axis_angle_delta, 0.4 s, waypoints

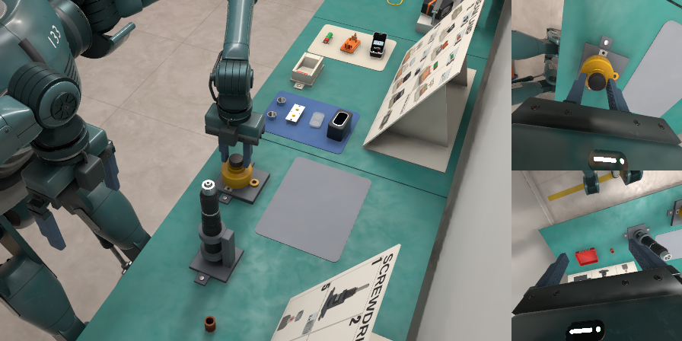R 323 -142 1088, 0 0 -100, 0 100 0, 110. L 358 229 874, 0 0 -100, 99 14 0, 38. Base. Camera 758 -466 1692, -31 61 -73, 89 46 1

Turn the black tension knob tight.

right position: 0.0 0.0 0.0
left position: 0.0 0.0 0.0; gripper: 0.0
base: 0.0 0.0 0.0
